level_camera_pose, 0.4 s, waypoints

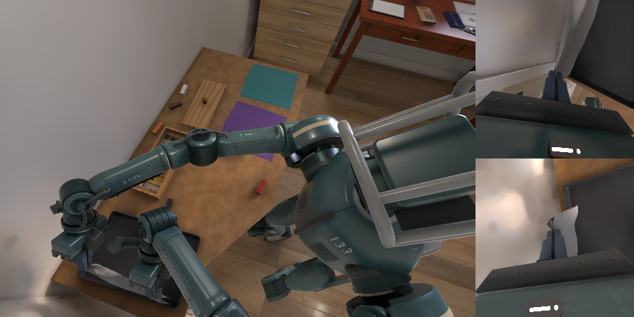R -361 649 41, -18 80 -58, 23 60 76, 3. L -180 643 -18, -18 79 -59, 24 61 75, 2. Base. Camera 808, 4 88 48, 100 -5 0
R410662260482580442523560576003 L455661245482579441524561575002 B500500500

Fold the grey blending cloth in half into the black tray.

R409667263484579441521561576000 L454666249483579440521562576000
